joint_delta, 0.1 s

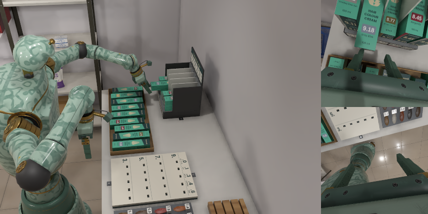R joints 137 69 -94 133 -105 132 -161, 301 -280 306, 0 0 -100, 0 -100 0, 110. L joints 77 64 -77 94 84 -71 55, 586 394 85, 49 1 -87, 1 -100 0, 54. Torso joints 332. Base. Camera 439 -1199 1140, 11 80 -60, 99 -13 1

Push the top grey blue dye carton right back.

R500500500500500500499500 L510447508416512498460500 B500500500
